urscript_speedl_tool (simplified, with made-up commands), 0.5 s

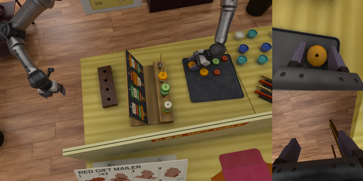R -519 959 428, 0 100 0, 99 0 15, 94. L 294 1018 634, -67 74 -5, -7 0 100, 54. Base. Camera 1047, -5 91 41, 100 5 0

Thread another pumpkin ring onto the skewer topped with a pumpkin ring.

right: speedl(in_tool([0.000, 0.000, 0.000, 0.00, 0.00, 0.00]), a=5)
right: rq_move(0)
left: speedl(in_tool([0.000, 0.000, 0.001, 0.00, 0.01, 0.00]), a=5)
left: rq_move(144)
set_base([0.000, 0.000, 0.000])
